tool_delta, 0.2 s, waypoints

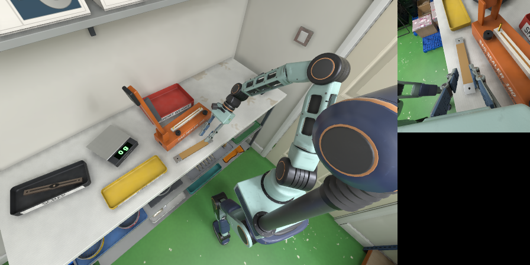R 85 789 525, -52 76 -38, -59 0 81, 34. Base. Camera 873, 5 82 57, 100 -6 0

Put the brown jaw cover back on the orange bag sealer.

R500500503500500500500 B500500500
